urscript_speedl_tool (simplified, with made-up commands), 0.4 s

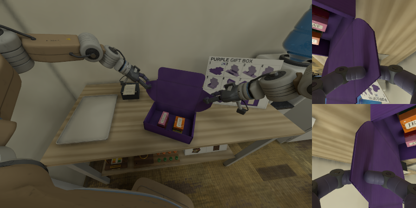R 240 334 370, -41 71 57, -81 0 -58, 3, tips 0 -11 129, 0 8 129. L -29 333 471, 69 70 16, -22 0 97, 6, tips 0 17 130, 0 -6 130. Base. Head 19 45. Camera 518, 0 71 70, 100 0 0

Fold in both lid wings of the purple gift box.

right: speedl(in_tool([0.000, 0.000, -0.001, 0.00, 0.00, 0.00]), a=5)
right: rq_move(255)
right: set_thumb([0.000, 0.008, -0.005])
right: set_index([0.000, -0.012, -0.009])
left: speedl(in_tool([0.000, 0.000, 0.000, 0.00, 0.00, 0.00]), a=5)
left: rq_move(255)
left: set_thumb([0.000, -0.009, -0.004])
left: set_index([0.000, 0.009, -0.006])
set_base([0.000, 0.000, 0.000])
set_head([0.00, 0.00])
